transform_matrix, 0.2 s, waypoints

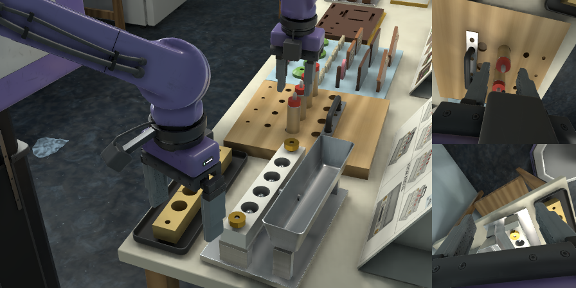R 517 -75 195, 0 0 -100, -99 16 0, 94. L 435 408 133, 0 0 -100, -98 -21 0, 44. Base. Camera 901 -550 724, -47 68 -57, 83 55 -3
right matrix: -0.162 -0.987 0.001 0.517 -0.987 0.162 0.004 -0.075 -0.004 0.000 -1.000 0.195; gripper: 0.094
left matrix: 0.209 -0.978 -0.003 0.435 -0.978 -0.209 0.000 0.408 -0.001 0.003 -1.000 0.133; gripper: 0.044
base: 0.000 0.000 0.000

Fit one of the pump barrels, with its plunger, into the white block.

right matrix: -0.162 -0.987 0.000 0.517 -0.987 0.162 0.003 -0.075 -0.003 0.001 -1.000 0.195
left matrix: 0.208 -0.978 -0.003 0.434 -0.978 -0.208 0.000 0.408 -0.001 0.003 -1.000 0.107
